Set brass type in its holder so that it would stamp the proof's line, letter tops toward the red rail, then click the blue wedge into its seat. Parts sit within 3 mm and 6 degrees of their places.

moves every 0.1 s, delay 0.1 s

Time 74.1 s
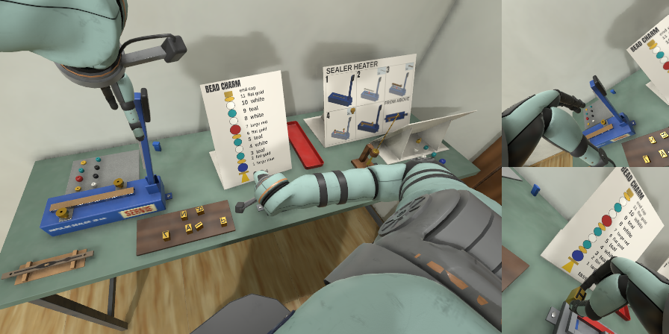C549 R514643351498599515484485598009t513523604i513552605m506537553e591584321 L452559327500600500559500420081t513510603i518411604m503410605e416500253

R545501512502491501500
R541502511502492500500
R534505509502493500500
R526508507501494501500
R515510504
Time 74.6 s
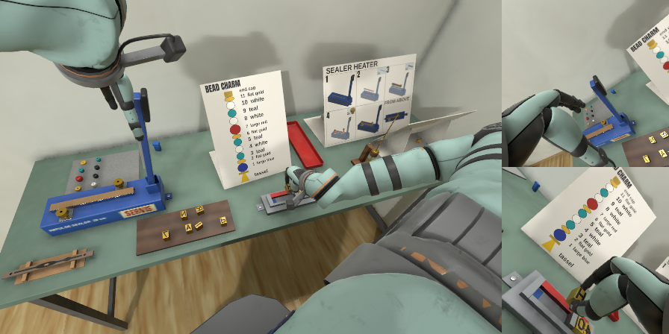C549 R534646358494598518470481593009t513523604i513552605m506537553e604563317 L452559327500600500559500420081t513510603i518411604m503410605e416500253

R506510501
R501506499
hold
hold
R500498498
R500499498
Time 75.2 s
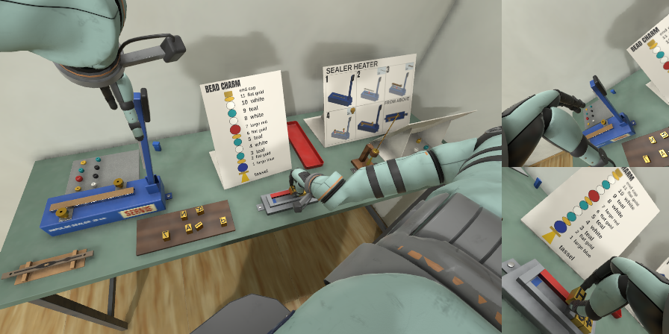C549 R536649358494598518469481593009t513523604i513552605m506537553e604565316 L452559327500600500559500420081t513510603i518411604m503410605e416500253

R499503499501499499500
R499507499
R499507499
R500506498
R500504498e498502502
